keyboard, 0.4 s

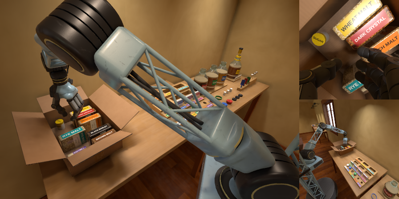R -385 519 645, 1 100 0, 100 -1 -2, 28, tips 0 -27 176, 30 24 178, 0 24 178, -30 25 178. Base. Camera 667, 3 54 84, 100 -5 0

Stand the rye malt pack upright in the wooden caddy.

> d23 w7 q37
